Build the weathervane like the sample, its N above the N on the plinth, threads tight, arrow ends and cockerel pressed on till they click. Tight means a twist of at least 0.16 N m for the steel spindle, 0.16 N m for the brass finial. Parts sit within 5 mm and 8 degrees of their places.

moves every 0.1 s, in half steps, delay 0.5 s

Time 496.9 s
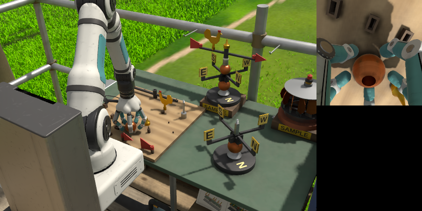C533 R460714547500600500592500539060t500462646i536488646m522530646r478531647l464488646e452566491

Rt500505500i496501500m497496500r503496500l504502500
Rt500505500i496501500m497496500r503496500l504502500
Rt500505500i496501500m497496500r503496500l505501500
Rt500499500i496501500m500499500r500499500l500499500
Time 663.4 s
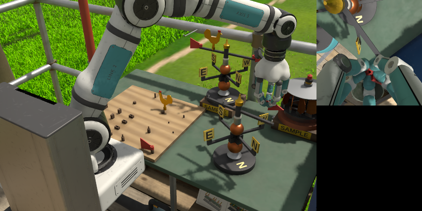C533 R580647478499600500573501432009t500488646i511497647m508509647r492511646l488496646e485555447

hold
hold
hold
hold
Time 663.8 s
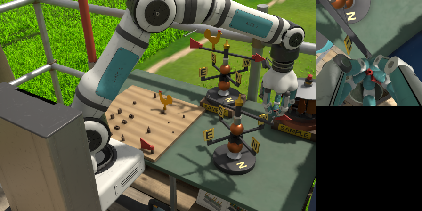C533 R585655476500600500573500432009t500488646i511497647m508509647r492511646l488496646e491559447

hold
R496498499
hold
R496498501t501509495i484506489m489488490r509492493l515502491
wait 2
R498500498
R497504496500504500500
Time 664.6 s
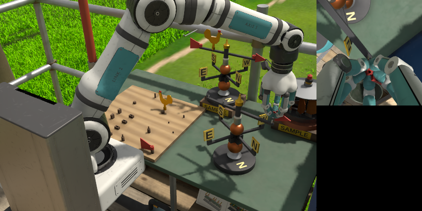C533 R584655476500600500573500432009t500488646i511497647m508509647r492511646l488496646e491559447

R497508496500506500500
R500508498500506500500
R500508498500506500500
R498510498500506500500
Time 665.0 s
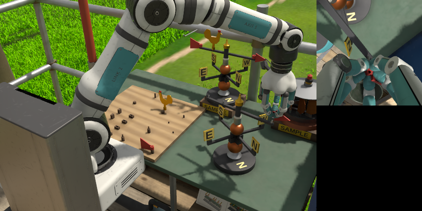C533 R584655476500600500573500432009t500488646i511497646m507510646r492511646l488496646e491559447

R498510498500506500500
R498508498
R496508499
R496508501
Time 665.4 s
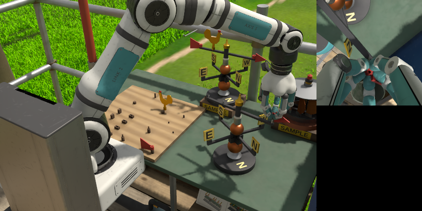C533 R584657476500600500570500429009t500488646i511497646m507510646r492511646l488496646e492559447

R498508500
R498510498
R498510498
R498510498
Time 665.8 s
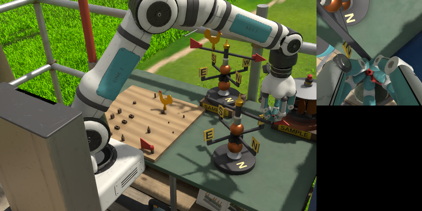C533 R584659476500600500568500427009t500488646i511497646m507510646r492511646l488496646e492559448

R498510498
R496510499
R498500498
R498498498500500500500
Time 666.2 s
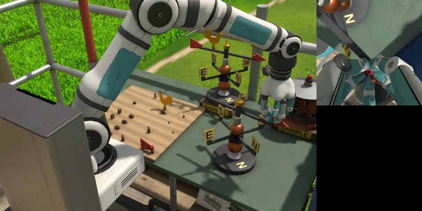C533 R584661476500600500568500427009t500488646i511497646m507510646r492511646l488496646e493560448

hold
hold
hold
hold
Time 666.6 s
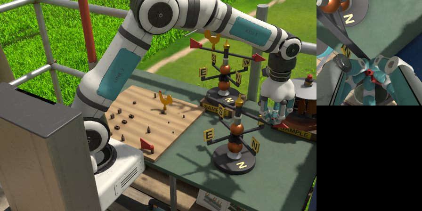C533 R584662476500600500568500427009t500488646i511497646m507510646r492511646l488496646e493560448

R498506498
R498512498t501511494i481506488m488485488r511491493l517503490
R498516498t501511493i481507487m487484487r511491492l517503489
R496522499t501511493
R496526499t501511494m488485488r511490492l518503489
R495528497
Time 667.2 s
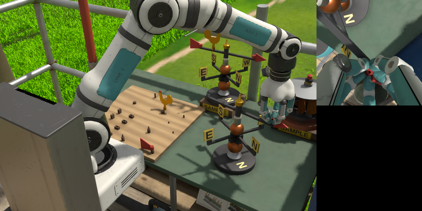C533 R584662476500600500568500427009t500488646i511497646m507510646r492511646l488496646e493560448

R495532497i483506489m489485489r510485490l517505490
R497530496
R497532496
hold
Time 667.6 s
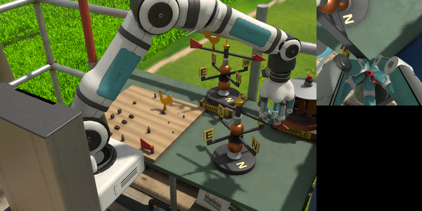C533 R584663476501600500568499427009t500489645i510497646m507509646r492511646l488497646e493560448

hold
R497522495t500511493i481506487m487483487r512484488l520505488
R495512495t500513492i479507485m486482485r513483486l521505486
R497502496r513482486
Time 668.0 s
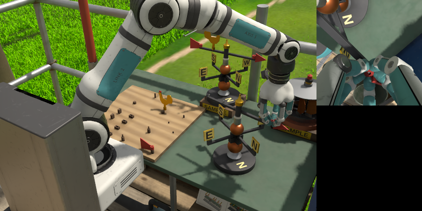C533 R584664476501600500568499427008t500489645i510497646m507509646r492511646l488497646e494561448

R497492496l522506486
R497484496
R497482496t500511493i482507488m488485488r511485489l519505488
R498488498t500509495i485506491m490488491r509488492l516504491
Rt500511493i483506488m489486489r511487490l518505488
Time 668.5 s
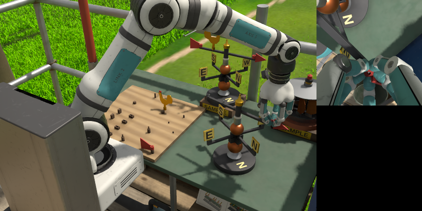C533 R584664476500600500568500427008t500489645i510496646m507509646r492511645l488497646e493561448

Rt500513492i481507486m488484487r512485488l520506486
Rt500515491i479508485m487483486r513483487l522507485
R498498498
hold
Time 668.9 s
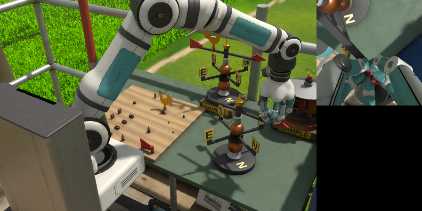C533 R584662476500600500568500427008t500488645i510496646m507509646r492510645l487497646e493560448

hold
R498498498
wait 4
Rt500514491i480507486m487484487r513484487l521506486
Rt500507496i490504494m494492494r506492494l511503494
Rt500499500i499500500m500499500r500499500l501500500
Ri501500500m500501500r500501500l499500500
Rm500501500r500501500
Rt500500499i500500499m500501499r500501499l500500499
R498500498t500499499i501500499m500501499r500501499l499500499
Rt500495499i505498499m503505499r497504499l495498499
Rt500491501i511497500m506509500r495508500l491497500
Rt500493501i510497500m505508500l494497500
Ri506499501m503505501r498504501
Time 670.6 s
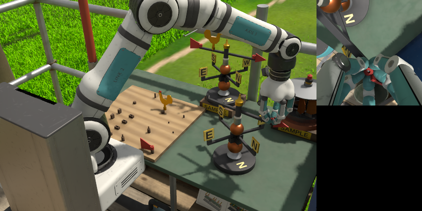C533 R584661476500600500568500427013t500486646i512495647m509510647r490512646l485496647e493560448

Rm500501501
Rr501499501
hold
hold
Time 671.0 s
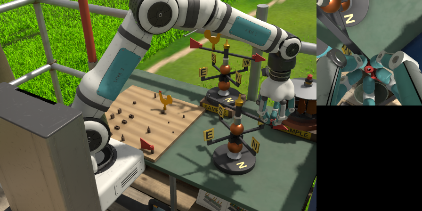C533 R584661476500600500568500427025t500479646i518493646m512516646r487517646l480494646e493560448

R498482498t500497501i502499500m501502500r499502500l498499501
R498464498t500494501i505498500m503504500r497504500l495499501
R495456497500498500500t500495500m503504500
R489460494500494500500i503499500l497499500
R469474490500478500500
R446488485500460500500
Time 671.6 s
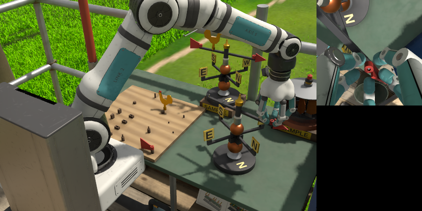C533 R584661476500600500568500427029t500478646i522493647m513518647r487518647l478493646e493560448

R423502483500440500500
R409512484500428500500
R403522487500422500500
R405526493500420500500
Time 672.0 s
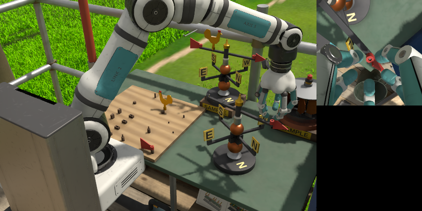C533 R582653475500600500571500430039t500472647i526491647m516522647r484522647l474492647e488556446

R406528499498420502500
R409530502498420502500
R410532508500420500500
R411534514500420500500
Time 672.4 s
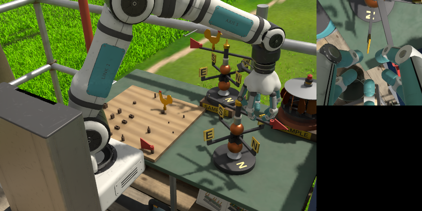C533 R568653472501600500593499463040t500472646i526491647m516522647r484522647l474491647e477551443

R414536518500420502500
R417536521500420502500
R417538525500422502500
R418538529500422502500
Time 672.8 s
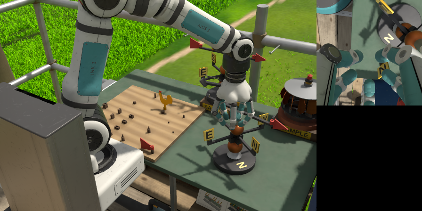C533 R545661472501600500596499529040t500472646i526491647m516522647r484522647l474491647e461545440

R419540535500420500500
R420542539500420500500
R423544542500420502500
R426546548500420502500
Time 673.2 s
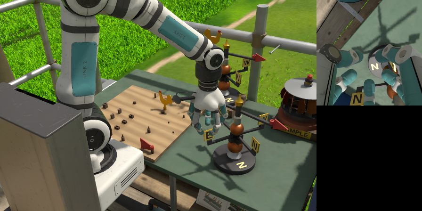C533 R527669477501600500562500579040t500472646i526491647m516522647r484522647l474491647e453544438

R427548554500420502500
R428550558502422502500
R435550560502426502500
R441550561502432502500
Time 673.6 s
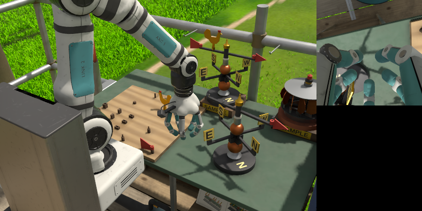C533 R509678485501600499506501600040t500472646i526491647m516522647r484522647l474491647e451544439

R454546552500444502500
R468542541500460500500
R483532526502476500500
R492522512502488502500
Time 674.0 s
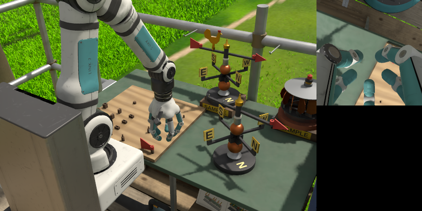C533 R493689497500600499449501586040t500472646i527491647m516522647r484522647l474491647e455546448

R496512503502496502500
R500504500
hold
hold
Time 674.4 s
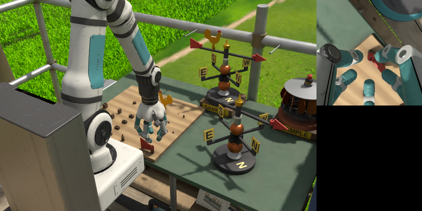C533 R484698508501600499421501561040t500472646i527491647m516522647r484522647l474491647e458549460

hold
hold
hold
R503498495
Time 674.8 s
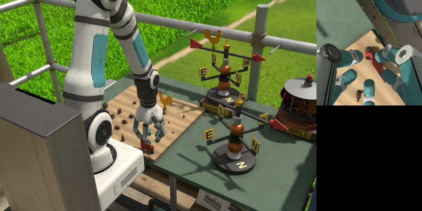C533 R483701509500600500418500558040t500472646i527491647m516522647r484522647l474491647e459550462

hold
R502500498
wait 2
R500514498
R500530498500498500500
R500540498
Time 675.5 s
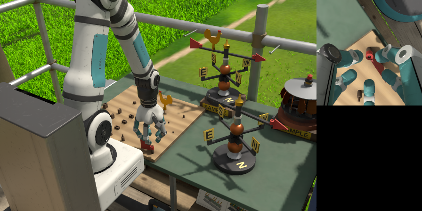C533 R484700509500600500419500558040t500472646i527491647m516522647r484522647l474491647e459550462

R499542496
R499534496
R500522498
R500510498
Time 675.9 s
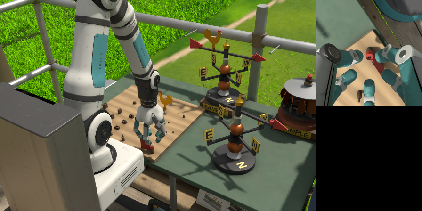C533 R484702509500600500419500558040t500472646i527491647m516522647r484522647l474491647e460550463

hold
hold
Rt500502500i498501500m499498500r502498500l502501500
Rt500505500i495502500m497496500r503495500l505502500
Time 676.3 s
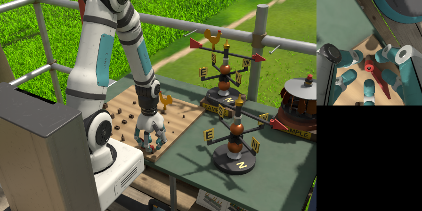C533 R484711509500600500418500557040t500472646i527491647m516522647r484522647l474491647e464555472

Rm497496500r503495500
Rt500505500i495502500m497495500r504495500l505502500
Rt500505500i495502500m497495500r504495500l505502500
Rt500505500i495502500m496495500r504495500l505502500
Rt500505500i495502499m496495499r504495499l506502499
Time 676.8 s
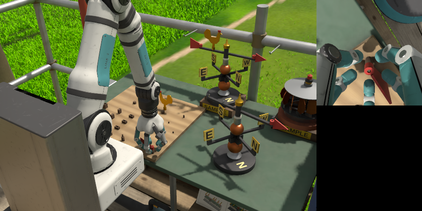C533 R483712509500600500418500557039t500472646i526491647m516522647r484522647l474491647e464555472

Rt500505500i494502499m496495499r504495499l506501499
Rt500505500i495501500m496495500r504495500l505501500
Rt500505500i496501500m499500500r500499500l504501500
Rt500503500i495501500r500500499l504502500
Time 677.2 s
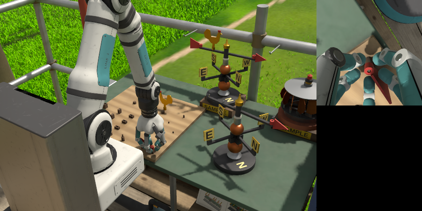C533 R483712509500600500418500557024t500480647i520494647m512516647r489516647l480494647e464555472

Rt500500499i495502500m500501499l501500500
Rt500504497i496501497m496494497r505494496l505501497
Rt500508496i491503494m492489494r509489494l510503494
Rt500510495i488504491m490487492r511487491l514504491
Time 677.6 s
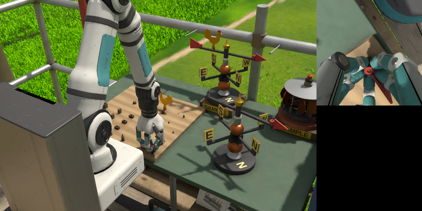C533 R483712509500600500418500557013t500485647i514496647m509512647r492511648l486495647e464555472

Rm491490493r510488492
Ri488504492
Rt500510495i487504492m491490493l513505492
Rr510488492
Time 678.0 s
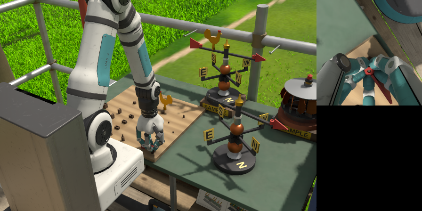C533 R484712509500600500418500557013t500486646i512496648m509512647r491511647l487496647e464555472

hold
Rt500510494m491489492r510487491
R502496498i486504491m490489491r510487490l514505491
R502484498t500511494
R500468498
R502450498
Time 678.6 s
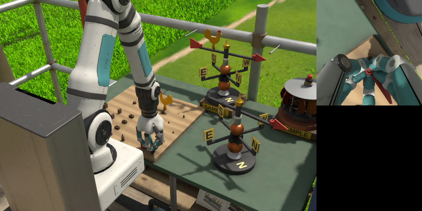C533 R483712509500600500418500557009t500487647i512496646m508510646r492510647l488496646e464555472

R508436498
R527424503500502500500
R550418506500506500500
R569414510500506500500
R580414512500506500500
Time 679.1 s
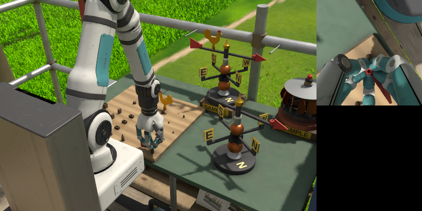C533 R483707509500600500418500557009t500487646i512496646m508510646r492510647l488496646e461552466

R586416513500508500500
R588418512500508500500
R591422514500508500500
R593424514500508500500
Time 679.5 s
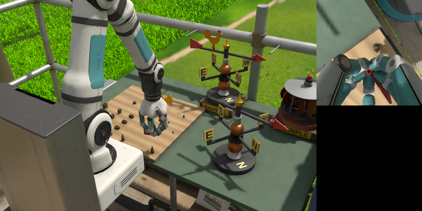C533 R489693510500600500419500559009t500487646i512496646m508510646r492510647l488496646e458548456

R591428514500508498500
R586434513500506498500
R576448511500506500500
R565460509500506500500
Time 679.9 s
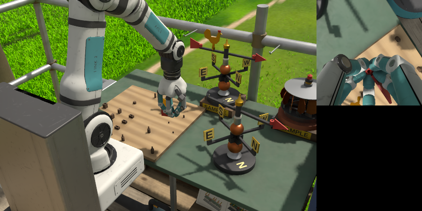C533 R508674513500600500423500563009t500487646i512496646m508510646r492510647l488496646e458546450

R548474506
R531488504500502498500
R516504501
R504514499m490490493l515504491
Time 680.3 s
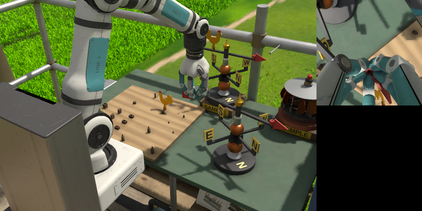C533 R529657517500600500427500568009t500487646i512496646m508510646r492510647l488496646e464548453

R500512498
hold
hold
hold
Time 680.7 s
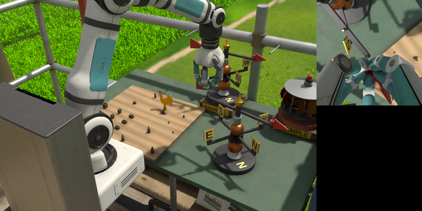C533 R538652519500600500428500570009t500487646i512496646m508510646r492510647l488496646e468550455

hold
hold
R497498496
hold
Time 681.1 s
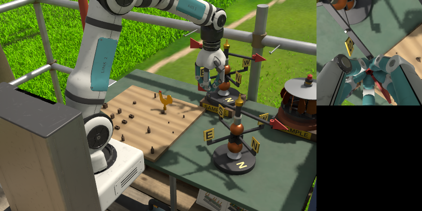C533 R539654519500600500428500570009t500488646i512496646m508510647r492510647l489496646e469550456

Rm490489492l514505491
R500500498
hold
R500500498
R498504498
R498508498
R498510500
R500510500500500502500
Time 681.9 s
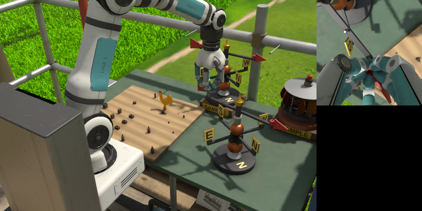C533 R539654519500600500428500570009t500488646i512496646m508510647r492510647l489496646e469550455

R500510498
R501510496
R501510496
R499510496
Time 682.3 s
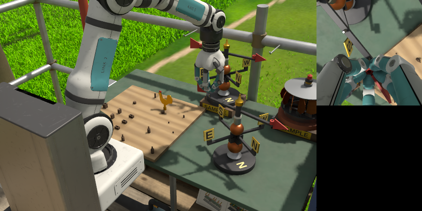C533 R539656519500600500428500570009t500488646i512496646m508510647r492510647l489496646e469550456

R500510498
R500510498
R500510498
R499510496
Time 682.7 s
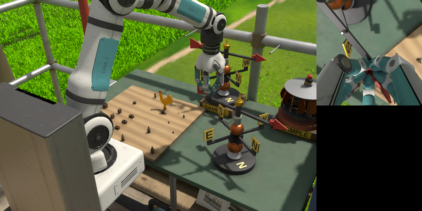C533 R539658519499600500428500570009t500488646i512496646m508510647r492510647l489496646e470551457

R499510496
R500510498
R500506498
hold
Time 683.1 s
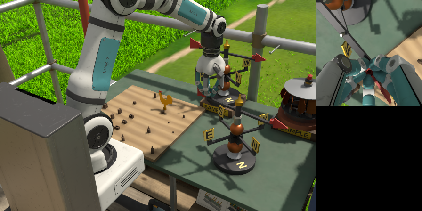C533 R539661519499600500428500570009t500488646i512496646m508510647r492510647l489496646e471551457

hold
R500506498t499512492i484504490m489487489r512485489l516506489
R500514498t499513492m489486489r512485488l517506489
R499518496
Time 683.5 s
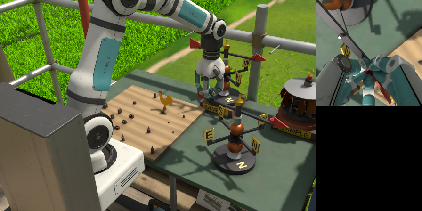C533 R539663519499600500428500570009t500488646i512496646m508510647r492510647l489496646e472552458

R497524496
R497528496
R497530495t500512493i484505489m489485488r512484488
R497532495
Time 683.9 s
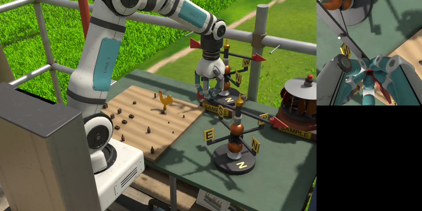C533 R539663520500600500428500570009t500488646i512496646m508510646r492510647l489496646e472552458

hold
hold
hold
hold
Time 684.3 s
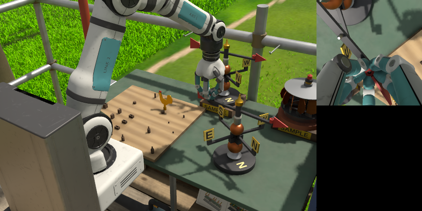C533 R539664520501600501429500570008t500488645i511497645m508510646r492510646l489496646e472552459

R497522495t500514492i481506488m487483487r514482485l519506487
R497512495i480506487m486482486r514481485l520506486
R497502495
R497492495l520507486
R497484495t500515491
R497480496
hold
